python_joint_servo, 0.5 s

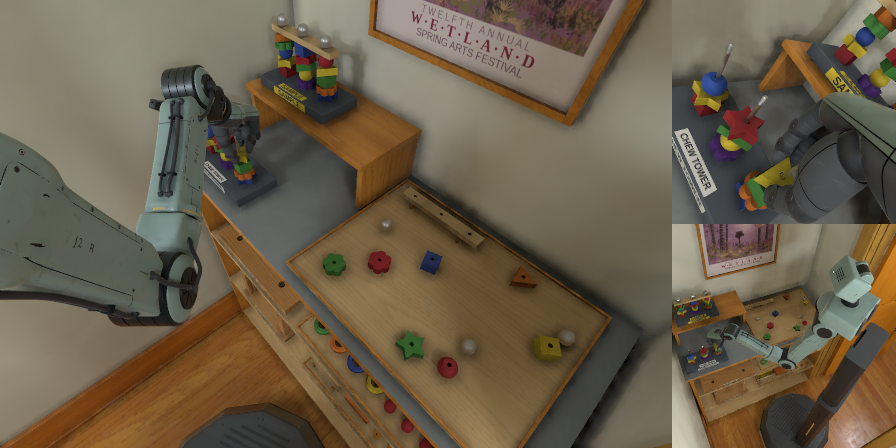R joints -23 12 104 -11 -80 17, 608 206 120, 0 0 -100, 100 9 0, 24, tips 20 32 148, 31 74 150, 8 77 149, -14 51 68. Torso joints 833. Base. Camera 55 -283 678, 59 25 -76, 39 -92 0
arm.servo_j([-0.408, 0.206, 1.810, -0.196, -1.401, 0.293])
arm.gripper.move(0.024)
arm.move_thumb(0.020, 0.032, 0.148)
arm.move_index(0.031, 0.074, 0.150)
arm.move_middle(0.008, 0.077, 0.149)
arm.move_ring(-0.014, 0.051, 0.068)
torso.move(0.833)
base.move(0.000, 0.000, 0.000)

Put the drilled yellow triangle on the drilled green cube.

arm.servo_j([-0.407, 0.199, 1.796, -0.196, -1.378, 0.297])
arm.gripper.move(0.009)
arm.move_thumb(0.021, 0.045, 0.145)
arm.move_index(0.029, 0.065, 0.148)
arm.move_middle(0.008, 0.072, 0.148)
